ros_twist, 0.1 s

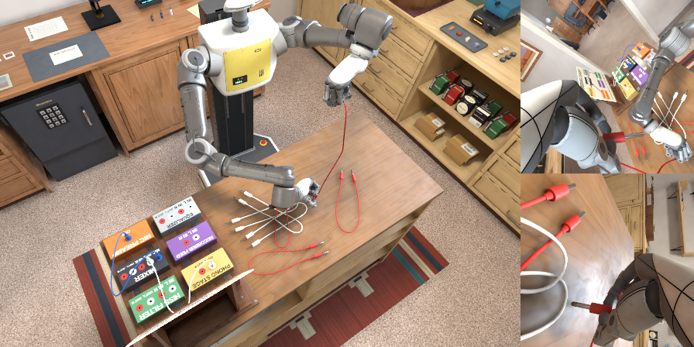R 713 2 43, 41 54 -74, -80 60 -1, 1, tips 18 38 122, 19 63 124, 7 47 76, -11 43 68. L 655 39 500, 24 3 -97, -14 99 0, 2, tips 17 -37 122, 19 -62 124, 7 -48 69, -11 -46 61. Base. Camera 1238 -532 1288, -49 26 -83, 45 89 2

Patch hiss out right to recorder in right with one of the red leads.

right_twist: {linear: {x: 0.011, y: -0.039, z: 0.093}, angular: {x: 0.00, y: 0.00, z: 0.00}}
right_gripper: {position: 0.000}
right_thumb: {thumb_x: 0.000, thumb_y: 0.000, thumb_z: 0.000}
right_index: {index_x: 0.000, index_y: 0.000, index_z: 0.000}
right_middle: {middle_x: 0.000, middle_y: 0.000, middle_z: -0.012}
right_ring: {ring_x: 0.000, ring_y: 0.000, ring_z: -0.011}
left_twist: {linear: {x: -0.009, y: -0.010, z: -0.034}, angular: {x: 0.04, y: -0.16, z: 0.04}}
left_gripper: {position: 0.000}
left_thumb: {thumb_x: 0.000, thumb_y: 0.000, thumb_z: 0.000}
left_index: {index_x: 0.000, index_y: 0.000, index_z: 0.000}
left_middle: {middle_x: 0.000, middle_y: 0.000, middle_z: 0.000}
left_ring: {ring_x: 0.000, ring_y: 0.000, ring_z: 0.000}
cmd_vel: {linear: {x: 0.000, y: 0.000}, angular: {z: 0.00}}
